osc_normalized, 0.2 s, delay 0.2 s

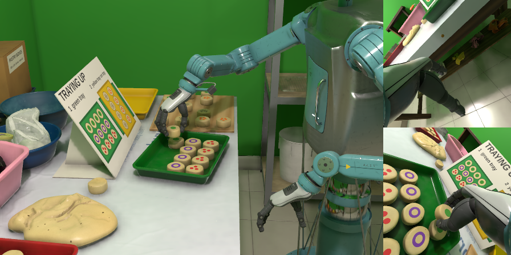R 573 -72 857, 0 0 -100, 93 38 0, 39, tips 15 19 124, 21 73 126, 4 73 125. L 275 240 695, 0 0 -100, -100 0 0, 96, tips 15 12 123, 21 -106 124, 4 -106 125. Base. Camera 560 1309 1449, -3 -92 -39, -100 4 -1

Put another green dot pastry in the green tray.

[0.016, 0.032, -0.022, 0.006, 0.001, 0.005, 0.49, 0.000, 0.000, 0.000, 0.000, 0.000, 0.000, 0.000, 0.000, 0.000, 0.000, 0.000, 0.000, 0.000, 0.000, 0.000, -1.00, 0.000, 0.000, 0.000, 0.000, 0.000, 0.000, 0.000, 0.000, 0.000, 0.000, 0.000, 0.000]
